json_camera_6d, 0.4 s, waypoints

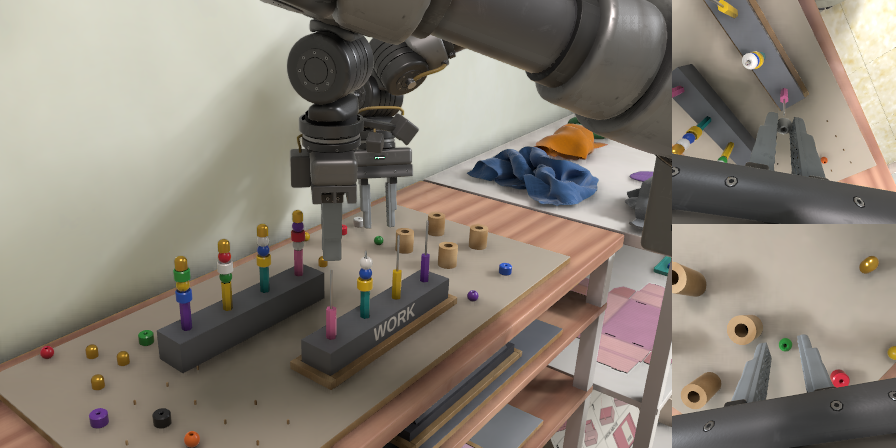R 73 -6 1205, 4 99 12, -99 6 -15, 29. L -5 25 823, 0 92 39, 7 39 -92, 15. Base. Camera 521, 0 -92 -39
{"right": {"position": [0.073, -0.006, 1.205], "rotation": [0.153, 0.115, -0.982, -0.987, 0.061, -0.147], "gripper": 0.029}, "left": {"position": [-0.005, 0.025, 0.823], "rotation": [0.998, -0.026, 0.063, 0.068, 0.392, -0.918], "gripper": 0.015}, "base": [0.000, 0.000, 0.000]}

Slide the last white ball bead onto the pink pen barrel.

{"right": {"position": [0.074, 0.007, 1.210], "rotation": [0.153, 0.115, -0.982, -0.987, 0.061, -0.146], "gripper": 0.029}, "left": {"position": [-0.005, 0.035, 0.827], "rotation": [0.999, -0.020, 0.047, 0.051, 0.391, -0.919], "gripper": 0.010}, "base": [-0.001, 0.000, 0.000]}
